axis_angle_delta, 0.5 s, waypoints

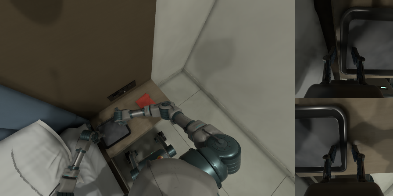R 484 52 394, 0 0 -100, 6 -100 0, 46. L 473 274 392, 0 0 -100, 5 -100 0, 46. Base. Camera 254 -26 1370, 31 -18 -93, -51 -86 0

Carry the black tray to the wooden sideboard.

right position: 0.0 0.0 -0.4; rotation: 0.87 -0.45 -0.20 0.1
left position: 0.0 0.0 -0.2
